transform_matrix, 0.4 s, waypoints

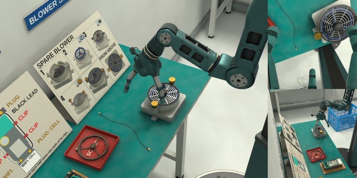R 350 200 182, 0 0 -100, -50 -87 0, 148, tips 0 -84 153, 73 42 152, -73 42 153. Camera -400 712 1076, 61 -36 -70, -57 -82 -7
matrix: 0.865 -0.502 0.002 0.350 -0.502 -0.865 -0.001 0.200 0.002 0.000 -1.000 0.182; gripper: 0.148; thumb: 0.000 -0.084 0.153; index: 0.073 0.042 0.152; middle: -0.073 0.042 0.153

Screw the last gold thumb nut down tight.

matrix: 0.899 -0.437 -0.001 0.354 -0.437 -0.899 0.001 0.214 -0.001 -0.001 -1.000 0.197; thumb: 0.000 -0.085 0.153; index: 0.073 0.042 0.153
